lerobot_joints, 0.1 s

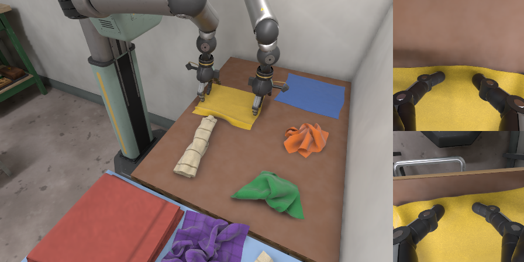R joints 98 1 -119 111 -61 -3 108, 366 22 821, 0 -1 -100, 0 100 -1, 36, tips 0 -28 145, 23 101 130, 0 26 147, -23 101 131. L joints 94 3 -121 67 -62 14 -113, 598 33 820, 1 0 -100, 0 -100 0, 36, tips 0 28 145, 23 -102 129, 0 -26 147, -23 -103 129. Torso joints 729. Base. Camera 725 -750 1429, -34 63 -70, 89 45 -2
{"right_j1.pos": 97.5, "right_j2.pos": 0.9, "right_j3.pos": -119.3, "right_j4.pos": 111.4, "right_j5.pos": -60.5, "right_j6.pos": -3.2, "right_j7.pos": 107.7, "right_grip.pos": 29, "right_thumb_x.pos": 0.0, "right_thumb_y.pos": -28.1, "right_thumb_z.pos": 144.8, "right_index_x.pos": 23.0, "right_index_y.pos": 101.3, "right_index_z.pos": 130.4, "right_middle_x.pos": 0.0, "right_middle_y.pos": 26.0, "right_middle_z.pos": 146.6, "right_ring_x.pos": -23.0, "right_ring_y.pos": 100.7, "right_ring_z.pos": 130.9, "left_j1.pos": 93.6, "left_j2.pos": 3.0, "left_j3.pos": -121.3, "left_j4.pos": 67.4, "left_j5.pos": -62.1, "left_j6.pos": 14.2, "left_j7.pos": -112.8, "left_grip.pos": 28, "left_thumb_x.pos": 0.0, "left_thumb_y.pos": 27.7, "left_thumb_z.pos": 144.8, "left_index_x.pos": 23.0, "left_index_y.pos": -102.3, "left_index_z.pos": 129.4, "left_middle_x.pos": 0.0, "left_middle_y.pos": -25.8, "left_middle_z.pos": 146.5, "left_ring_x.pos": -23.0, "left_ring_y.pos": -102.6, "left_ring_z.pos": 129.3, "t1.pos": 729.3, "forward.pos": 0.0, "left.pos": 0.0, "turn_left.pos": 0.0}

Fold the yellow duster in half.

{"right_j1.pos": 97.2, "right_j2.pos": 0.8, "right_j3.pos": -119.5, "right_j4.pos": 111.2, "right_j5.pos": -60.4, "right_j6.pos": -3.5, "right_j7.pos": 107.5, "right_grip.pos": 29, "right_thumb_x.pos": 0.0, "right_thumb_y.pos": -27.7, "right_thumb_z.pos": 144.8, "right_index_x.pos": 23.0, "right_index_y.pos": 102.4, "right_index_z.pos": 129.3, "right_middle_x.pos": 0.0, "right_middle_y.pos": 26.4, "right_middle_z.pos": 146.9, "right_ring_x.pos": -23.0, "right_ring_y.pos": 103.2, "right_ring_z.pos": 128.5, "left_j1.pos": 93.4, "left_j2.pos": 3.0, "left_j3.pos": -121.5, "left_j4.pos": 67.2, "left_j5.pos": -61.9, "left_j6.pos": 14.1, "left_j7.pos": -112.9, "left_grip.pos": 29, "left_thumb_x.pos": 0.0, "left_thumb_y.pos": 28.0, "left_thumb_z.pos": 145.0, "left_index_x.pos": 23.0, "left_index_y.pos": -102.7, "left_index_z.pos": 129.1, "left_middle_x.pos": 0.0, "left_middle_y.pos": -26.2, "left_middle_z.pos": 146.6, "left_ring_x.pos": -23.0, "left_ring_y.pos": -103.0, "left_ring_z.pos": 129.1, "t1.pos": 729.3, "forward.pos": -0.1, "left.pos": 0.0, "turn_left.pos": 0.0}
